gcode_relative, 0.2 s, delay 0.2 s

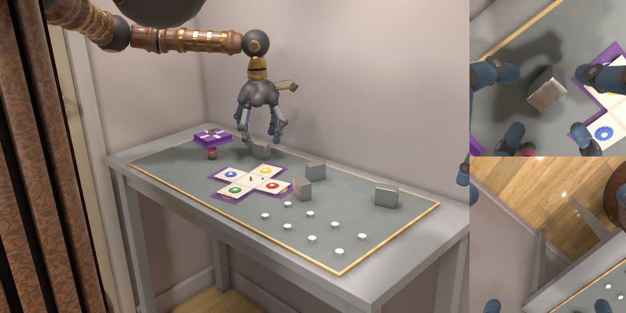R 483 -573 242, 0 0 -100, 0 100 0, 195, tips 0 -110 179, 109 0 179, 0 109 179, -109 0 179. L 685 253 85, 0 0 -100, 20 -98 0, 92, tips 0 56 179, 56 -1 179, 0 -56 179, -56 0 178. Camera -241 -773 598, 57 72 -39, 76 -64 -7

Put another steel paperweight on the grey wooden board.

T1 G91 G1 X-0.1 Y-0.1 Z0.0
T2 G91 G1 X0.8 Y-0.7 Z-17.6 A0.0 B0.0 C-0.3 S67.4
T2 M100 (thumb) 0.0 -7.7 0.0
T2 M100 (index) -8.1 -0.6 0.0
T2 M100 (middle) 0.0 7.8 0.0
T2 M100 (ring) 7.3 0.0 0.0
